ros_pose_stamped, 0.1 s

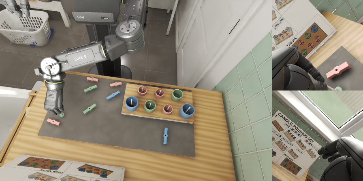R 492 -27 508, 10 -5 -99, 97 -23 11, 81, tips 13 -10 103, 18 89 104, 3 90 105, -11 90 102, -24 88 86. L 566 -129 80, 7 -1 -100, -98 17 -7, 0, tips 13 -33 105, 14 -46 105, 6 -37 61, -8 -34 54, -18 -33 49. Base. Camera 822 157 713, -48 7 -87, 3 100 6
right_pose: {position: {x: 0.4921, y: -0.0268, z: 0.5077}, orientation: {x: 0.785, y: 0.616, z: 0.023, w: 0.053}}
right_gripper: {position: 0.0806}
right_thumb: {thumb_x: 0.0126, thumb_y: -0.0103, thumb_z: 0.1033}
right_index: {index_x: 0.0177, index_y: 0.0890, index_z: 0.1043}
right_middle: {middle_x: 0.0033, middle_y: 0.0895, middle_z: 0.1053}
right_ring: {ring_x: -0.0105, ring_y: 0.0899, ring_z: 0.1022}
right_little: {little_x: -0.0237, little_y: 0.0879, little_z: 0.0857}
left_pose: {position: {x: 0.5663, y: -0.1294, z: 0.0795}, orientation: {x: -0.644, y: 0.764, z: -0.025, w: 0.023}}
left_gripper: {position: 0.0000}
left_thumb: {thumb_x: 0.0127, thumb_y: -0.0328, thumb_z: 0.1046}
left_index: {index_x: 0.0138, index_y: -0.0459, index_z: 0.1055}
left_middle: {middle_x: 0.0056, middle_y: -0.0370, middle_z: 0.0606}
left_ring: {ring_x: -0.0080, ring_y: -0.0343, ring_z: 0.0541}
left_little: {little_x: -0.0175, little_y: -0.0329, little_z: 0.0488}
base: {forward: 0.0000, left: 0.0000, turn_left: 0.000}

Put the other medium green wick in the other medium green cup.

right_pose: {position: {x: 0.4920, y: -0.0271, z: 0.5078}, orientation: {x: 0.785, y: 0.616, z: 0.023, w: 0.053}}
left_pose: {position: {x: 0.5621, y: -0.1037, z: 0.1249}, orientation: {x: -0.646, y: 0.763, z: -0.025, w: 0.023}}
left_thumb: {thumb_x: 0.0129, thumb_y: -0.0346, thumb_z: 0.1048}
left_index: {index_x: 0.0144, index_y: -0.0441, index_z: 0.1055}
left_middle: {middle_x: 0.0056, middle_y: -0.0370, middle_z: 0.0604}
left_ring: {ring_x: -0.0082, ring_y: -0.0336, ring_z: 0.0545}
left_little: {little_x: -0.0173, little_y: -0.0328, little_z: 0.0487}
base: {forward: 0.0000, left: 0.0002, turn_left: 0.000}
